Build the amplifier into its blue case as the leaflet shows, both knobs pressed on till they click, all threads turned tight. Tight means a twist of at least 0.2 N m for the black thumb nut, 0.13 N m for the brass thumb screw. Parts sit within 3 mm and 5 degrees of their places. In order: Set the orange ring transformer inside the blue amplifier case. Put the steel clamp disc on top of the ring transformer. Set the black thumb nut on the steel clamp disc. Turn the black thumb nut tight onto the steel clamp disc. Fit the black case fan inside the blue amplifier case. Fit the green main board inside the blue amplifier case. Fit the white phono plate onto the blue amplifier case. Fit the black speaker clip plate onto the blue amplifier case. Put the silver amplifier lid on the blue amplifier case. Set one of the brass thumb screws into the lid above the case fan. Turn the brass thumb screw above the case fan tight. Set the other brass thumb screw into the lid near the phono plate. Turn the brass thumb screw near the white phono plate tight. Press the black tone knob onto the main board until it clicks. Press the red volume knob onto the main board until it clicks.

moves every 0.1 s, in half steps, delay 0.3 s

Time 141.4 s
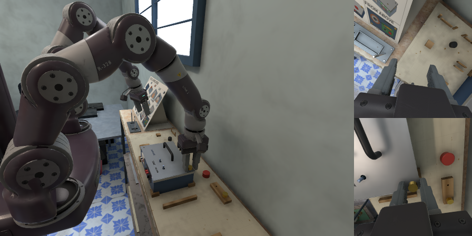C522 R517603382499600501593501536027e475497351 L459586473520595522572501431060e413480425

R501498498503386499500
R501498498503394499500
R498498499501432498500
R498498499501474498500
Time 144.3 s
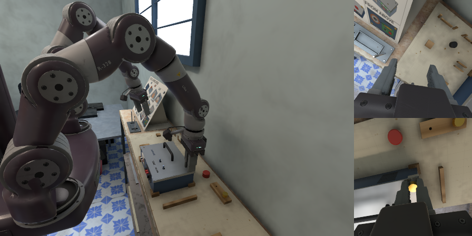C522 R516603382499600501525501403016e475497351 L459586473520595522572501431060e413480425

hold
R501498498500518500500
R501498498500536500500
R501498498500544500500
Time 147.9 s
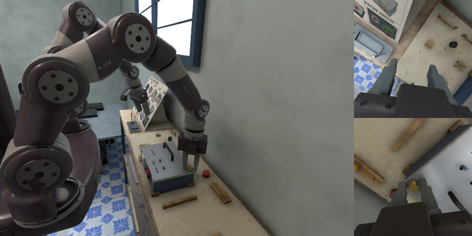C522 R517602382499600502401499516028e475497351 L459586473520595522572501431060e413480425

R548494478504418476500
R548500476499414478500
R546506476494414481500
R545510475489414483500
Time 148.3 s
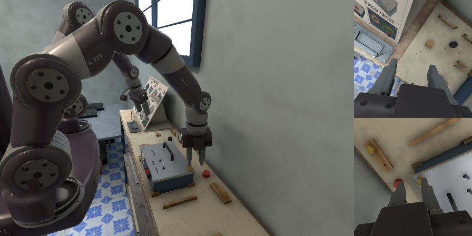C522 R522595380508599507402509483031e472493347 L459586473520595522572501431060e413480425

R543512475486414487500
R543514475484414492503
R543518475484412497500
R541524474482412502500
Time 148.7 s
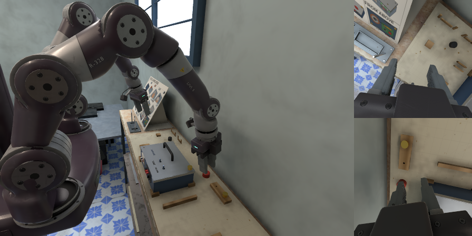C522 R532597375516598509433517428031e475494344 L459586473520595522572501431060e413480425

R539528473483414507500
R534534474485418512500
R529546478488432515500
R520550486491448514500
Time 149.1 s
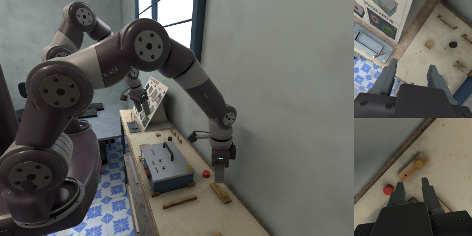C522 R541602370511599506490507401034e483500344 L459586473520595523572501431060e413480425

R510534491495470507500
R501510496499490502500
hold
hold
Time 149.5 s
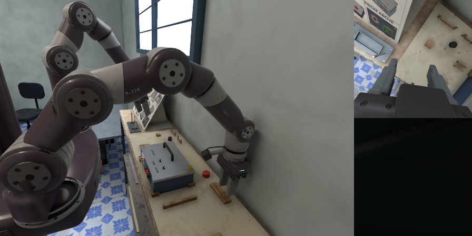C522 R547612366499600501534501406034e494511345 L459586473520595523572501431060e413480425

hold
hold
R496516499
R492530497500502500494
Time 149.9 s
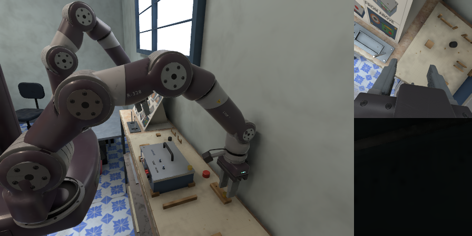C522 R547612366498600501536501407034e495513345 L459586473520595523572501431060e413480425

R492524497
R496510499
hold
hold
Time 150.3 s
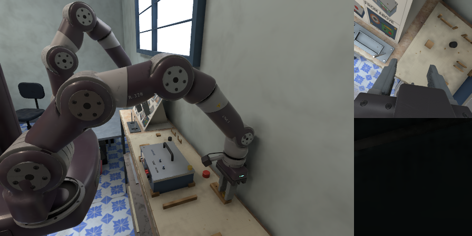C522 R547616366498600501535501406028e496514345 L459586473520595523572501431060e413480425

R499498497500500500481
hold
hold
R500498500
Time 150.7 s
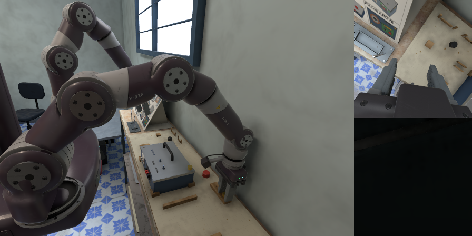C522 R546617366498600501535501406017e496515346 L459586473520595523572501431060e413480425

hold
hold
hold
R496482499
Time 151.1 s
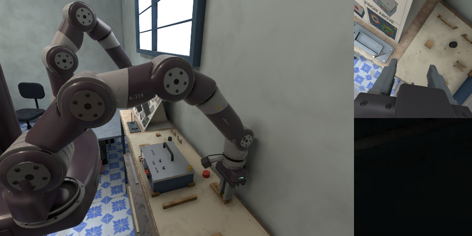C522 R546617366498600501535501406016e497515346 L459586473520595523572501431060e413480425

R494462500501496496500
R481438512502476488500
R464426526505454480500
R446428539505432474500
R436442545503416472500
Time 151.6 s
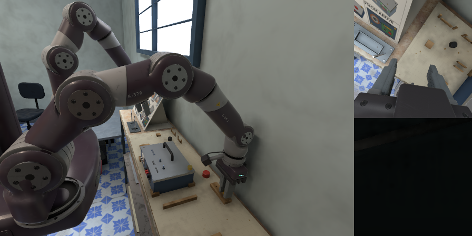C522 R546615366499600501535501406016e495512345 L459586473520595523572501431060e413480425

R432456551499410472500
R430464550496408473500
R430470550493408477500
R428476549491408478500
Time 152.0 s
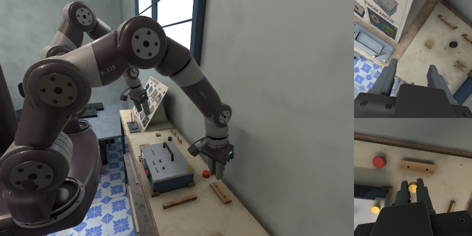C522 R537600373516598507573494432016e479497345 L459586473520595522572501431060e413480425

R425480550488408479500
R426482549488408481500
R424484548484408484500
R424488548482408485500
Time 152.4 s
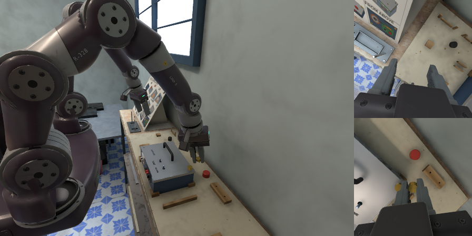C522 R522593384526595517597476491016e465490344 L459586473520595522572501431060e413480425

R424492548481408487500
R425494546480408491500
R423496545479408493500
R424498543479408495500
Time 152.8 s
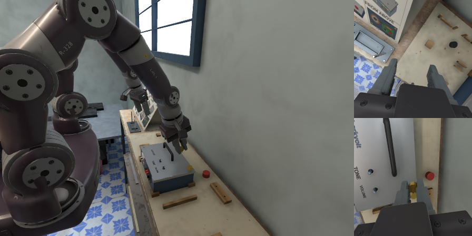C522 R507590394525594523577466554016e456487344 L459586473520595523572501431060e413480425

R426500542478406497500
R426504542475406500500
R425510540474408502500
R427514538475410506500
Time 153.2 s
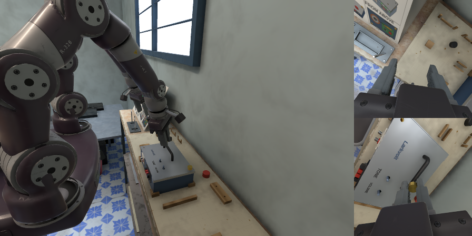C522 R491589403516596522523474594016e452486348 L459586473520595523572501431060e413480425

R436526533476420509500
R449534525480436510500
R470526513487464506500
hold
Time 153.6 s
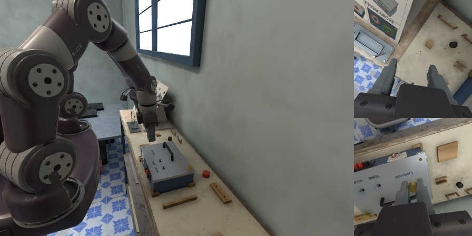C522 R476591412505599510459493591016e451489356 L459586473520595523572501431060e413480425

hold
hold
hold
hold
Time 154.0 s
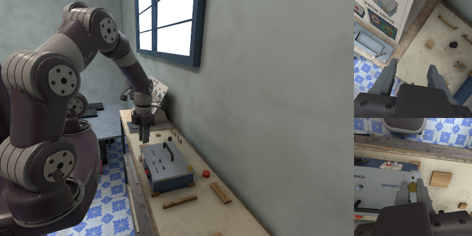C522 R469596415499600500434499575016e451493364 L459586473520595522572501431060e413480425

R498504499
R499508497
R499510497501498498500
R499510497
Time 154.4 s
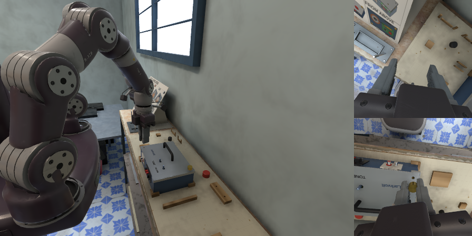C522 R469596415499600501435499576016e451493364 L459586473520595522572501431060e413480425

R497510497499500497500
R497510497
R499510497
R499510497501500498500
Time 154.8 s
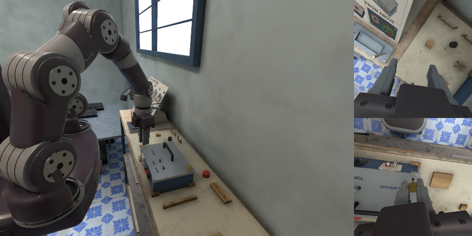C522 R469598415500600501434499575016e451494365 L459586473520595522572501431060e413480425

R499510497
R499510497
R501510498
R499512497
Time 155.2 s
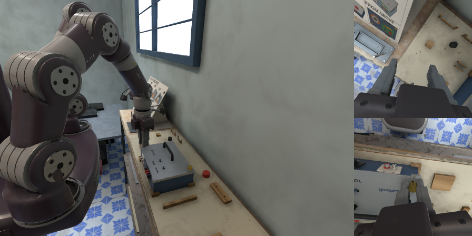C522 R468600415500600500434500575016e451495367 L459586473520595522572501431060e413480425

R500508500
R498498499
hold
hold
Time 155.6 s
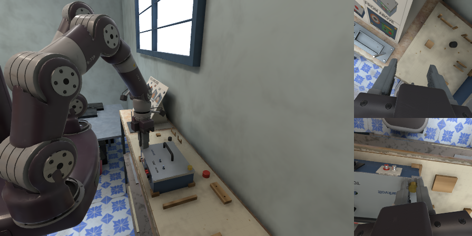C522 R468602415501600500434501575016e451496367 L459586473520595523572501431060e413480425

hold
hold
hold
R500498500500546500500
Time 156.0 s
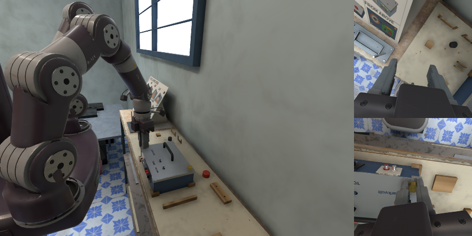C522 R468602415501600500434501575016e451496367 L459586473520595522572501431060e413480425

R500498500502592501500
R500500500502614501500
R499500502502616501500
R499500502502616501500
R499500502503614499500
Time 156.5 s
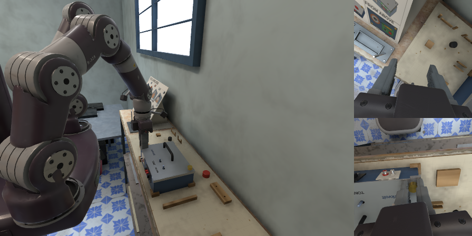C522 R468602415501600500461501592016e451496367 L459586473520595522572501431060e413480425

R499500502503614499500
R501500503503616499500
R501500503502616501500
R501500503504616499500
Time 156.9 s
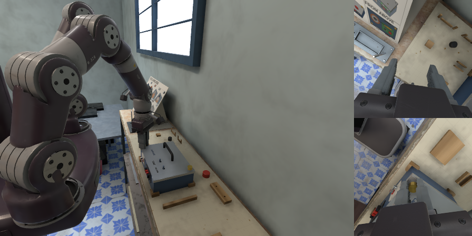C522 R468602415501600499542500591016e451496368 L459586473520595523572501431060e413480425

R501500503503616499500
R501500503503616499500
R503500503503616499500
R503500503503616499500
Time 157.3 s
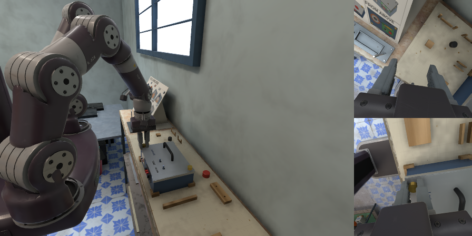C522 R468603415501600499595500530016e451496368 L459586473520595523572501431060e413480425

R504500501503616499500
R504500501503616499500
R504500501503616499500
R504500501503616497500
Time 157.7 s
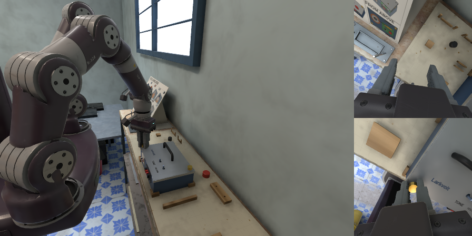C522 R468603415500600499587499450016e451496368 L459586473520595523572501431060e413480425

R504500501503616497500
R504500499503616499500
R503500499503616499500
R503500499503616499500
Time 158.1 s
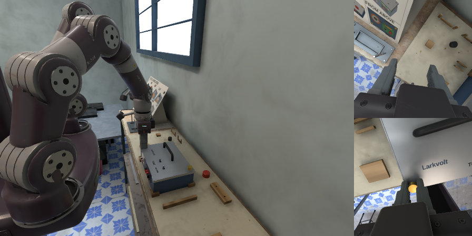C522 R468603415500600499521499402016e451496368 L459586473520595523572501431060e413480425

R503500499503616499500
R503500499503616499500
R503500499503616499500
R503500499503608499512
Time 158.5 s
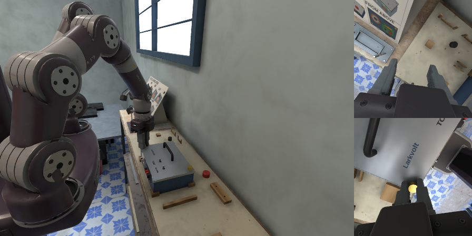C522 R468603415501600499450500413016e451496367 L459586473520595522572501431060e413480425

R501500498501570498500
hold
hold
R501496498502492501500
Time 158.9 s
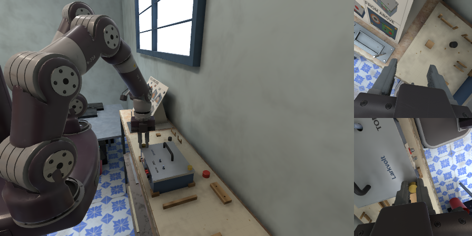C522 R468603415500600500401500487021e451496367 L459586473520595522572501431060e413480425

R501496498500454500500
R499498497500412500500
R499498497500390500500
R499496497500386500500
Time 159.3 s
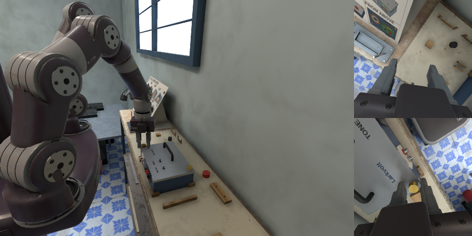C522 R469603415501600500400501497028e451496367 L459586473520595522572501431060e413480425

R501496498498386499500
R501498498498386499500
R499498497500386500500
R499496497499384502500
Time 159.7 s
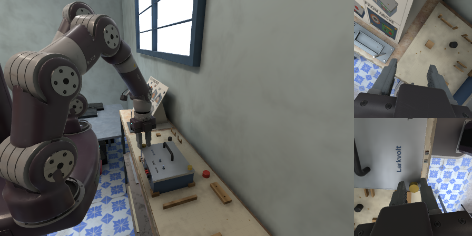C522 R469603415501600500420501440028e451496367 L459586473520595522572501431060e413480425

R499496497498386499500
R499498497498386499500
R499500497500386500500
R501500498499386502500
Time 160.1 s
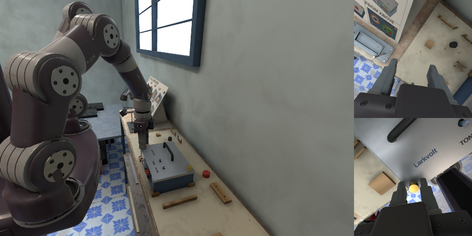C522 R469602415501600500501500400028e451496367 L459586473520595522572501431060e413480425

R501498498498386499500
R499498497498386499500
R499498497500386500500
R499498497500386500500
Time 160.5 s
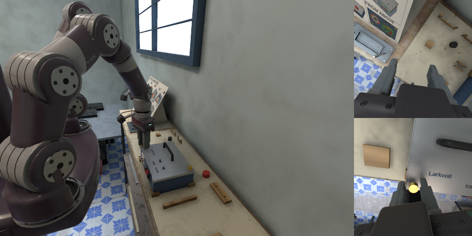C522 R469602415501600500575500434028e451496367 L459586473520595522572501431060e413480425

R499498497500384500500
R499498497498384499500
R501500498498386499500
R501500498500386500500
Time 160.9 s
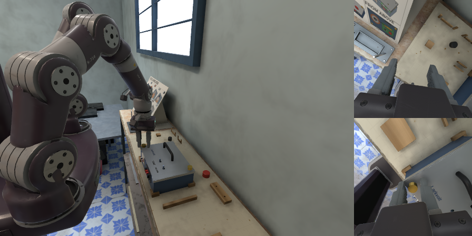C522 R469602415501600500600499500028e451496367 L459586473520595522572501431060e413480425

R499498497500386500500
R499498497500386500500
R499498497500386500500
R501498498500386500500
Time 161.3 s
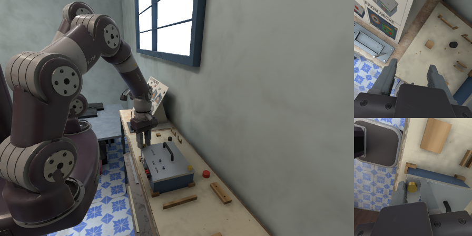C522 R469602415501600500558500581028e451496367 L459586473520595522572501431060e413480425

R499498497498386499500
R499498497498394499500
R499498497500432500500
R501498498502474501500
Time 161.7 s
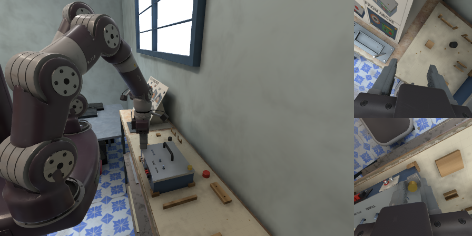C522 R469602415500600500480500598028e451496367 L459586473520595522572501431060e413480425

hold
R499498497500500500485
hold
hold
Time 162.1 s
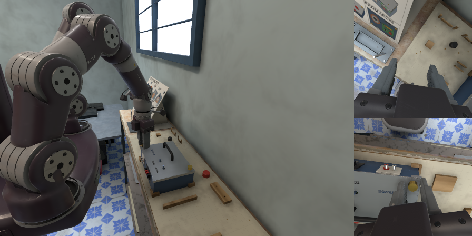C522 R469602415501600500434501575028e451496367 L459586473520595522572501431060e413480425

hold
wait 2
R499498497501546498500
R499498497503594499500
R499498497502614501500
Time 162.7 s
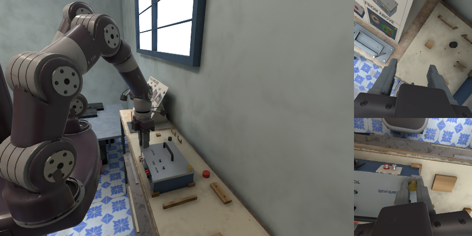C522 R469602415501600500434501575017e451496367 L459586473520595522572501431060e413480425

R498498499502614501500
R498498499500614500500
R497498501502614501500
R497498501502614501500
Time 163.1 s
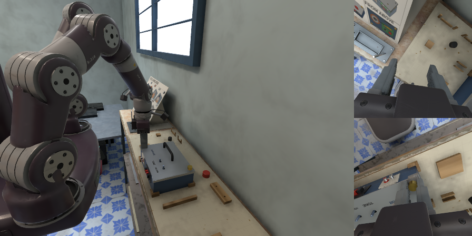C522 R469602415501600500492500600017e451496367 L459586473520595522572501431060e413480425

R497498501503614499500
R499498502503614499500
R499498502502614501500
R499498504502616501500
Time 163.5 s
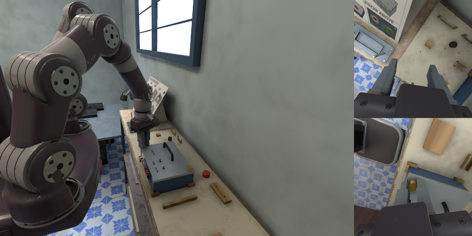C522 R469602415501600499560500580017e451496367 L459586473520595523572501431060e413480425

R501498504503616499500
R501498503503614499500
R501498503504614499500
R502498501504614499500
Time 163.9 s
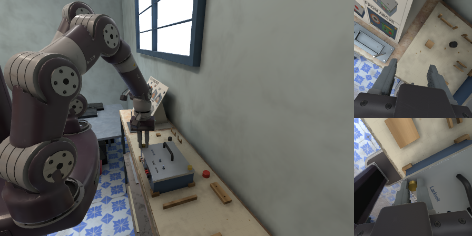C522 R468602414501600499600500509017e451496367 L459586473520595523572501431060e413480425

R502498501503614499500
R502498501503614499500
R502498501503614499500
R502498501503614499500
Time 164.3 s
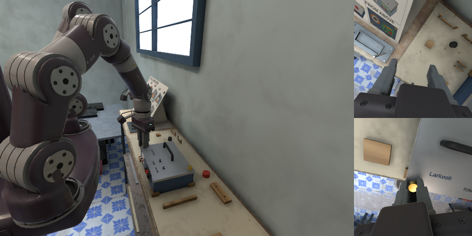C522 R468602415501600500574499432017e451496367 L459586473520595522572501431060e413480425

R502498501503616499500
R502498501503616499500
R502498501503614499500
R502498501503614499500
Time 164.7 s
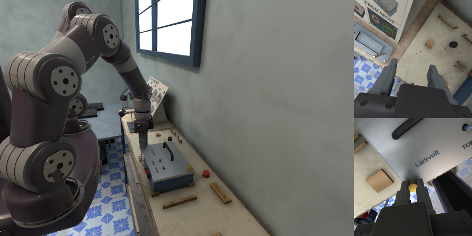C522 R468602415501600500489500401016e451496367 L459586473520595522572501431060e413480425

R502498501503614499500
R502498501503614499500
R502498501503608499511
R502498501503568499500
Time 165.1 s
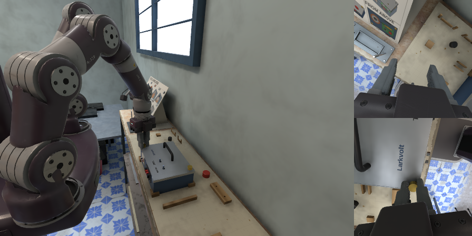C522 R468602415501600499425500433016e451496367 L459586473520595522572501431060e413480425

R501500498
R499500496500504500500
R499498496500492500500
R499498497500454500500
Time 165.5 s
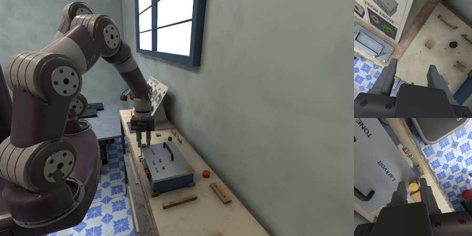C522 R469602415501600500400501499027e451496367 L459586473520595522572501431060e413480425

R499498497500412500500
R499500497500390500500
R499498497500386500500
R499498497498384499500
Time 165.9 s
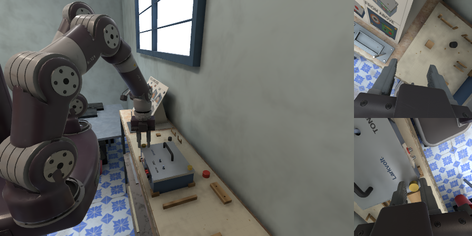C522 R469602415501600500403501477027e451496367 L459586473520595522572501431060e413480425

R501498498498384499500
R501500498500386500500
R499498497500386500500
R499498497498386499500
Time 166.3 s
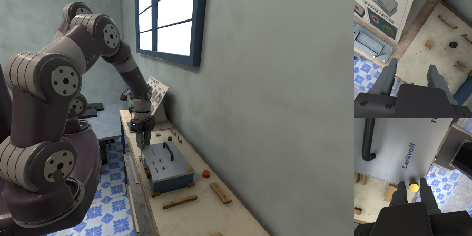C522 R469602415501600500451500413027e451496367 L459586473520595522572501431060e413480425

R499498497498386499500
R499500497497386501500
R499498497499386502500
R501498498500386500500
